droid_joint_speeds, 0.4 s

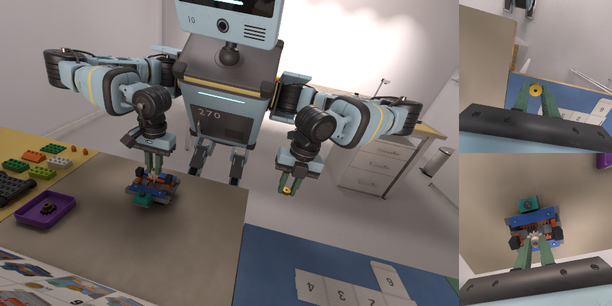R joints 129 35 -92 116 93 -89 81, 454 -121 110, 0 0 -100, -1 -100 0, 16. L joints 148 60 -108 125 -79 86 63, 432 269 141, 0 0 -100, -2 100 0, 23. Torso joints 271. Base. Camera 923 126 514, -85 -7 -52, -18 97 17

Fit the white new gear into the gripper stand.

[-0.03, 0.01, -0.02, 0.01, -0.04, 0.02, 0.02, 0.91, 0.00, 0.00, 0.00, 0.00, 0.00, 0.00, 0.00, 1.00, 0.000, 0.000, 0.000, 0.000]
